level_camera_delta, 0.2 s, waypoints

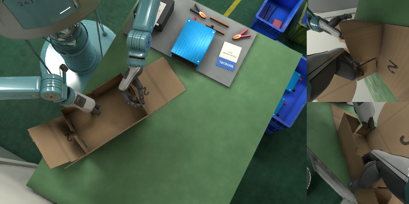R -256 1384 282, -18 98 4, 91 18 -37, 59, tips 16 11 124, 21 87 125, 4 84 125. L -53 1339 284, 46 53 -72, 84 1 54, 0, tips 15 -37 125, 21 -51 125, 4 -52 124. Base. Camera 1408, 0 98 21, 100 0 0

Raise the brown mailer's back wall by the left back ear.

R494510501501500505499t500500500i500500500m500499500 L495511509489500492501t502489497i500509496m500500500 B500500500
